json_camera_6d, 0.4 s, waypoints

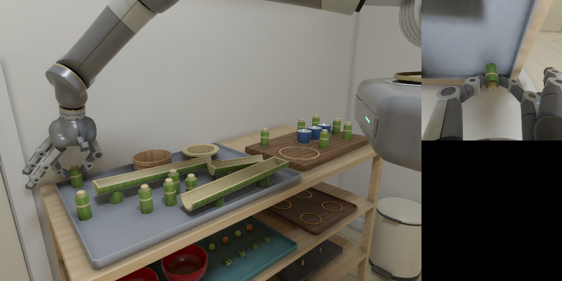R -388 82 806, -21 84 51, -80 15 -57, 24, tips 0 -25 175, 30 112 167, 0 23 177, -30 112 167. Base. Camera 355, -4 -96 -29
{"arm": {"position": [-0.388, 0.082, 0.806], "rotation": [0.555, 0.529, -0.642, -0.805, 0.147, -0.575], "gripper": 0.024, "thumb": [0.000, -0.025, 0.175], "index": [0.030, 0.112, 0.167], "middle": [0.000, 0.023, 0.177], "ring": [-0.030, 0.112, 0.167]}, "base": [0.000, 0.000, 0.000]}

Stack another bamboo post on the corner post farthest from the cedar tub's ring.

{"arm": {"position": [-0.387, 0.052, 0.797], "rotation": [0.555, 0.529, -0.642, -0.805, 0.147, -0.575], "gripper": 0.010, "thumb": [0.000, -0.014, 0.172], "index": [0.030, 0.103, 0.173], "middle": [0.000, 0.007, 0.172], "ring": [-0.030, 0.098, 0.175]}, "base": [0.000, 0.000, 0.000]}
